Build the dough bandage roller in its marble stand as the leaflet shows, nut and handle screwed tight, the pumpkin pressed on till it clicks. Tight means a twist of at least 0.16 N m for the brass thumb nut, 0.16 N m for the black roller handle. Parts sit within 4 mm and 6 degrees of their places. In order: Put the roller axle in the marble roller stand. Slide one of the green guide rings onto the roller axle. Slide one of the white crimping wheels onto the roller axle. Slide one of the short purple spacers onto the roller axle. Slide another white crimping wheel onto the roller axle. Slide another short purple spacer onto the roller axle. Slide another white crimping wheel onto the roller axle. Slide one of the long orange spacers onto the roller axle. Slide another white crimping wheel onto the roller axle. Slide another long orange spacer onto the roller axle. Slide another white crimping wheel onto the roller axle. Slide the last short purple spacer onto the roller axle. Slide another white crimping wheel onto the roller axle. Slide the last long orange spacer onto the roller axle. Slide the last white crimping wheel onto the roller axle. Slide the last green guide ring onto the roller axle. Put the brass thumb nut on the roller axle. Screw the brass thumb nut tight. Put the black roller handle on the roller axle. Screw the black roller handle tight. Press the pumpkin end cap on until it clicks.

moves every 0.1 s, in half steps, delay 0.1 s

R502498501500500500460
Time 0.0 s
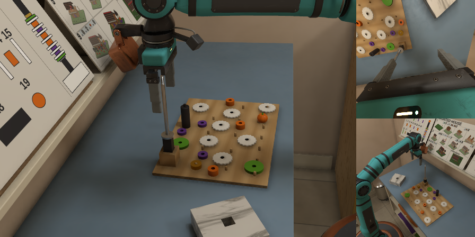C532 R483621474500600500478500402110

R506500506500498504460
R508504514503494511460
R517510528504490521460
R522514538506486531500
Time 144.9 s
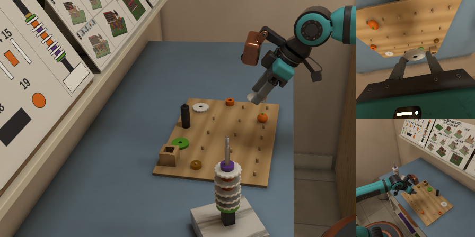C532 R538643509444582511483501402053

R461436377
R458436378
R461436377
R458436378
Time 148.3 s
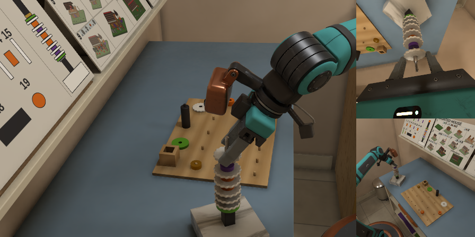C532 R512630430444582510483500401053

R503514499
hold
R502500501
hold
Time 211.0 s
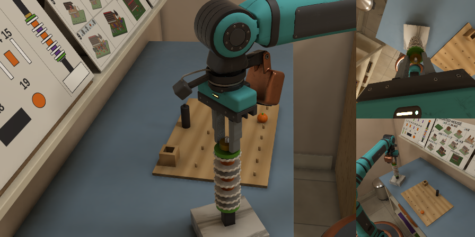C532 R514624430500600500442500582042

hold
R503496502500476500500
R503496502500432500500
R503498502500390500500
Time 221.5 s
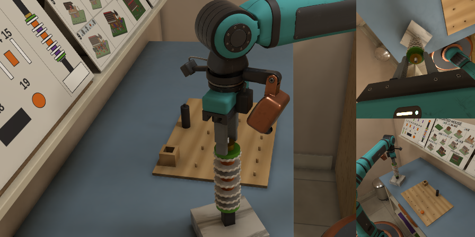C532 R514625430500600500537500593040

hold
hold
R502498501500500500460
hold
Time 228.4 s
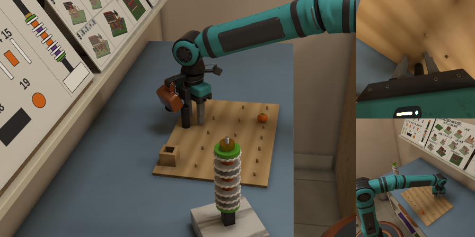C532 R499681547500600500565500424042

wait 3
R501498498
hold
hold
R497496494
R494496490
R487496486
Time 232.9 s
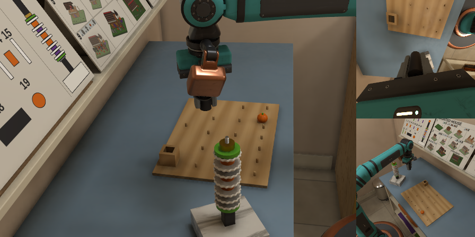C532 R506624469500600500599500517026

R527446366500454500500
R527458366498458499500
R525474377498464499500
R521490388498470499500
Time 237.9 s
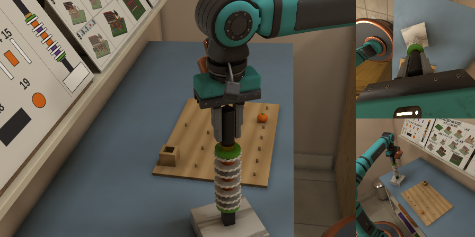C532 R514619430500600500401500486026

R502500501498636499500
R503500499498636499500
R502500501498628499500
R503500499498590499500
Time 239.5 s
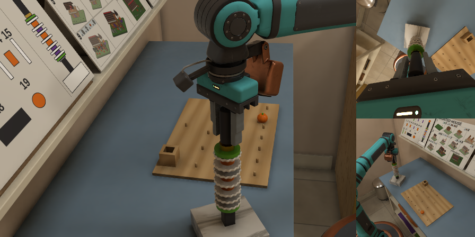C532 R514620429500600500432500574038

R502498501500362500500
R502498501500358500500
R502496501500358500500
R503496502500358500500
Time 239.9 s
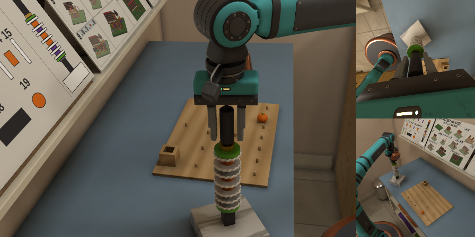C532 R514620429501600500400501504038

R503498502500358500500
R503498502499358502500
R502498501499358502500
R502496501499358502500
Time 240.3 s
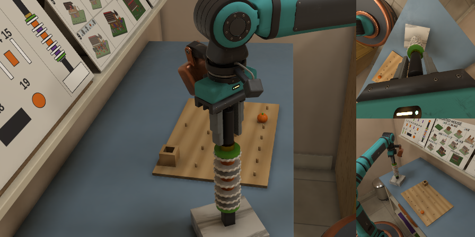C532 R514620429501600500429501429038

R502496501500358500500
R503496502500358500500
R503498502500358500500
R503498502500358500500
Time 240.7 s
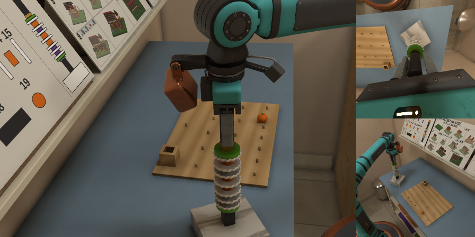C532 R514620429500600501504501400038

R503498502500358500500
R502496501500358500500
R502496501498358499500
R502496501498358499500
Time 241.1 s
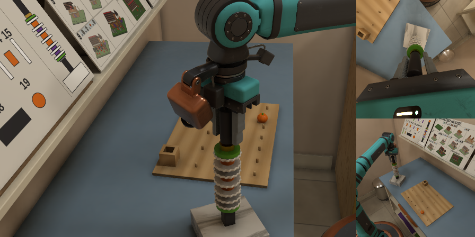C532 R514620429500600501576501435038

R502498501498360499500
R503498502500360500500
R503498502500358500500
R503498502500358500500
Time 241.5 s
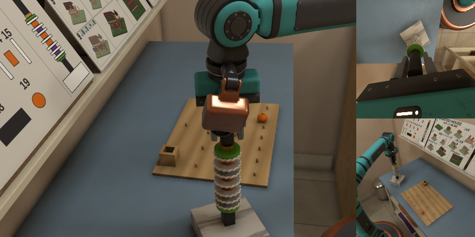C532 R514620429500600500599500511038

R502496501500358500500
R502496501500358500500
R502496501500358500500
R503498502500358500500
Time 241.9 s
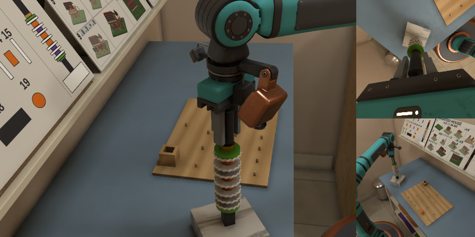C532 R514619429500600500560500580038

R503498502500366500500
R503498502500404500500
R502498501500448500500
hold
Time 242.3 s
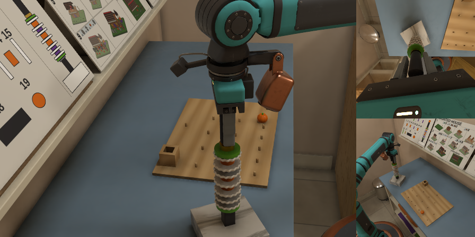C532 R514619429500600499494500600038

R502498501500498500462
hold
hold
R503496502500500500500
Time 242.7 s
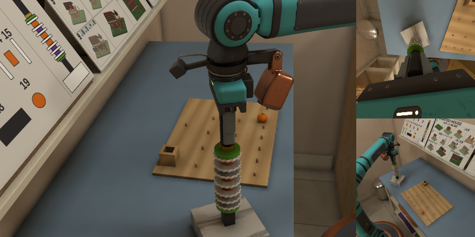C532 R514620429500600500491500600026

R502496501500508500500
R502496501500546500500
R502496501500590500500
R503496502500624500500
R503496502500638500500
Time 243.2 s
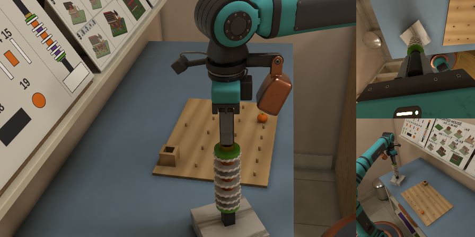C532 R514620429500600500520500598026

R503496502500642500500
R503496502500642500500
R503498502498642499500
R503498502498642499500
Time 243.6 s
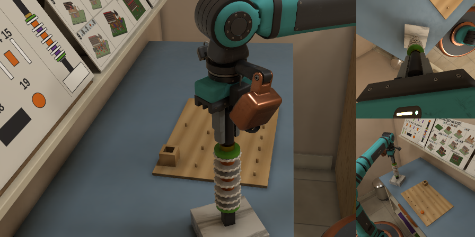C532 R514620429500600500585500552026

R503498502500642500500
R502498501500642500500
R502498501500642500500
R503498502500642500500
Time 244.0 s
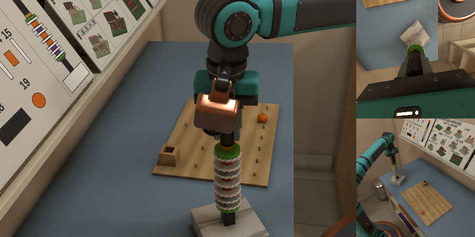C532 R514620429500600501596500473026

R503498502499642502500
R504498500499642502500
R503498502500642500500
R502498501500642500500
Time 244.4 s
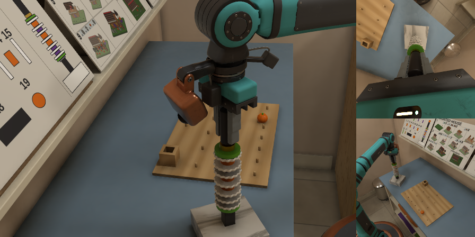C532 R514620430500600500546500411026

R502498501500642500500
R503498499500642500500
R504498500500642500500
R503498502500642500500
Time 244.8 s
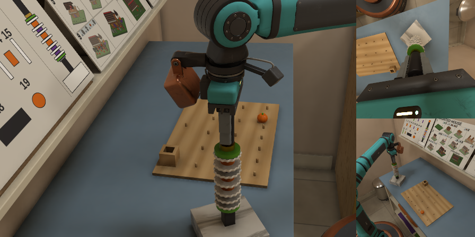C532 R514620430500600500466501406026

R503498502500642500500
R502498501500642500500
R502498501500642500500
R502498501500642500500
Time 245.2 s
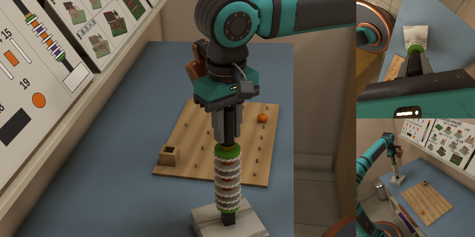C532 R514620430500600500408500461026

R502498501500642500500
R502498501500642500500
R502498501500642500500
R502498501500634500500
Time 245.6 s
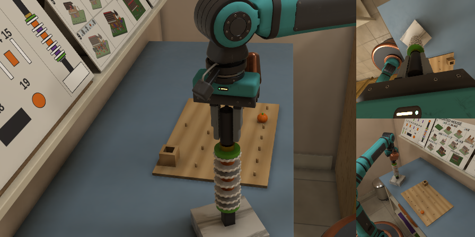C532 R514620430500600500409500541026

R503498502500596500500
R503498502500552500500
hold
hold
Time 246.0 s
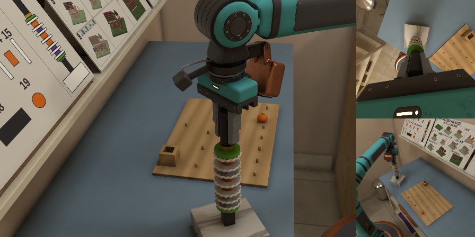C532 R514620430500600500441500581026

hold
R502498501500500500515
R502498501500500500512
hold
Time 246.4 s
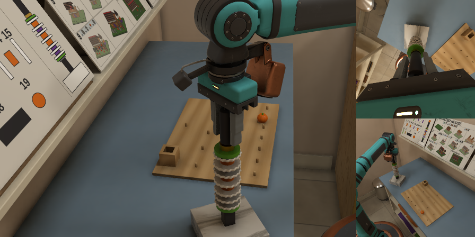C532 R514620430500600500442500581041

hold
R503496502500492500500
R503496502500454500500
R503496502500410500500
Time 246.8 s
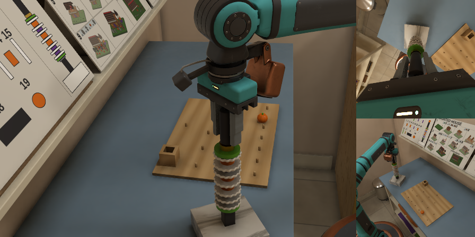C532 R514620430500600500440500580038

R502498501500376500500
R502498501500362500500
R502498501500358500500
R503498502500358500500
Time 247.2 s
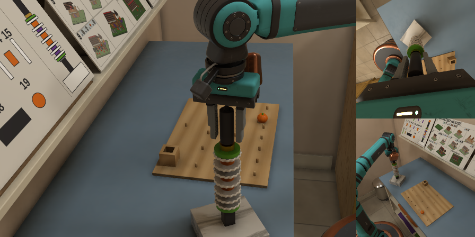C532 R514620430501600500403501525038

R503498502500358500500
R503498502500358500500
R502496501499358502500
R502496501499358502500
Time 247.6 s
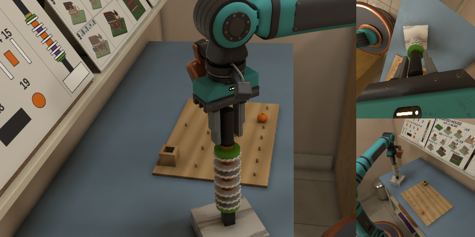C532 R514620430501600500416501446038

R503496502499358502500
R503498502500358500500
R503498502500358500500
R502498501500358500500
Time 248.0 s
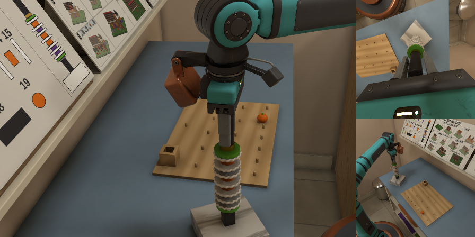C532 R514620430500600501483501401038

R502498501500358500500
R502498501500358500500
R503498502500358500500
R503498502498358499500
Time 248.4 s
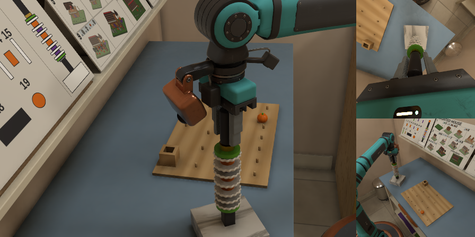C532 R514620429500600501561501421038

R503496502498358499500
R502496501498358499500
R502496501500358500500
R502498501500358500500
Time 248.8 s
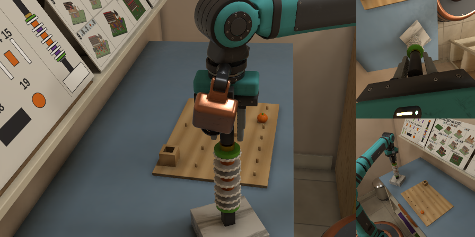C532 R514620429500600500600500491038

R503498502500358500500
R503498502500358500500
R502498501500360500500
R502498501500360500500
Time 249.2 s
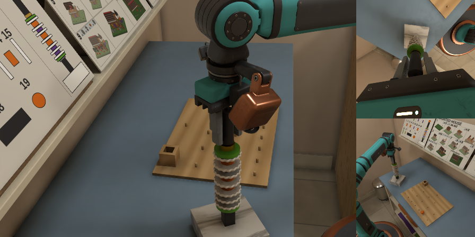C532 R514620430500600500575500567038

R502498501500358500500
R503498502500366500500
R503496502500404500500
R503496502500448500500
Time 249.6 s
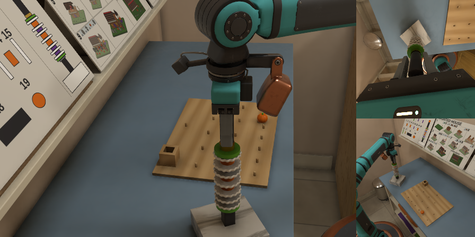C532 R514620429500600500504500600038

hold
R502498501500496500462
hold
hold
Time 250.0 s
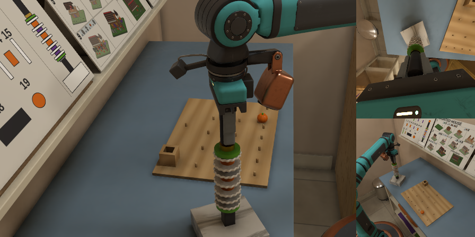C532 R514620430500600500490500599026

hold
R502498501500508500500
R502498501500546500500
R502498501500590500500
R503498502500626500500
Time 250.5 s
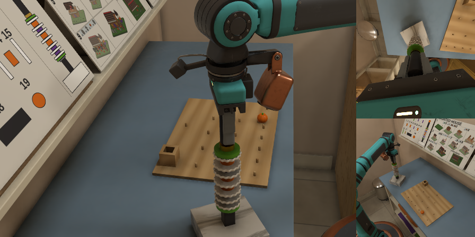C532 R514620430500600500496500600026

R503498502500638500500
R503498502500642500500
R502498501500642500500
R502498501500642500500
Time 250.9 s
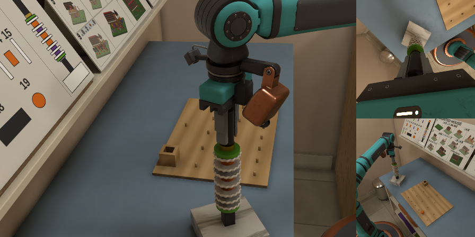C532 R514620430500600500565500576026

R503498502500642500500
R503498502500642500500
R503498502500642500500
R503498502500642500500
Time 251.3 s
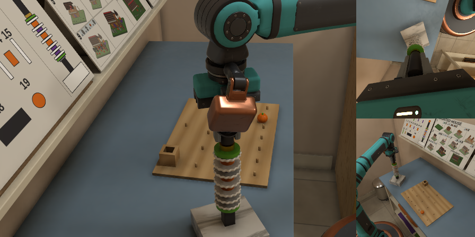C532 R514620430500600500600500504026

R503498502500642500500
R504498500500642500500
R504498500500642500500
R504498500500642500500
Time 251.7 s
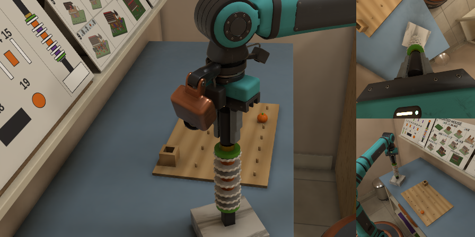C532 R514620430500600500571500429026

R503498502500642500500
R502498501500642500500
R502498501500642500500
R502498501500642500500
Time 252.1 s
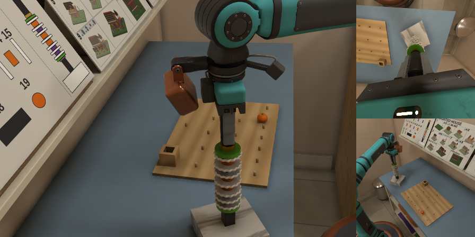C532 R514620430500600500496500400026

R503498502500642500500
R503498502500642500500
R503498499500642500500
R503498499500642500500
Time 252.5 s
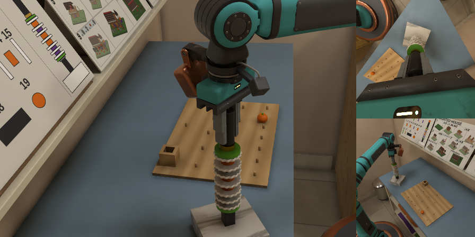C532 R514620430500600500424500435026

R503498499500642500500
R502498501500642500500
R502498501498642499500
R502498501498642499500
